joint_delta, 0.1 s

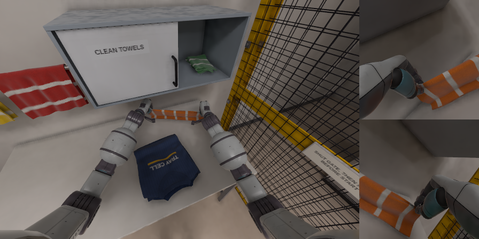R joints 27 16 -23 92 -17 -41 41, 821 -165 122, 57 -2 -82, 82 -4 57, 0, tips 19 46 153, 30 63 155, 6 64 154. L joints 29 21 -20 88 0 -33 28, 844 219 124, 57 -3 -82, -82 4 -57, 0, tips 22 -46 154, 30 -67 156, 4 -63 156. Torso joints 562. Base. Head 0 46. Camera 118 0 763, 69 0 -72, 0 -100 0

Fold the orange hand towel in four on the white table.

R482498503505490505504500t506533486i499476489m500490495 L481500504506494507502500t504464485i499525489m502513493 B500500500
